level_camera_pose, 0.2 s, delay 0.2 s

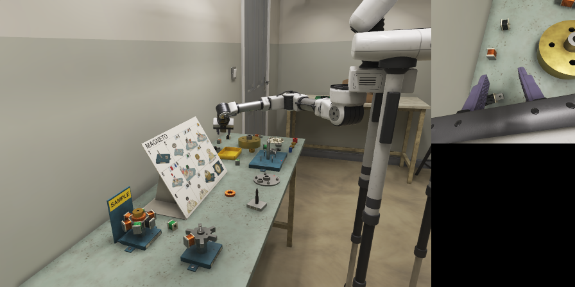R 30 450 1567, 1 71 70, 100 5 -7, 50. Base. Camera 551, -1 31 95, 100 4 0
R507613642501571570600505493050 B500500500

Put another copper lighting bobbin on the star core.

R500622662513565575599499484050
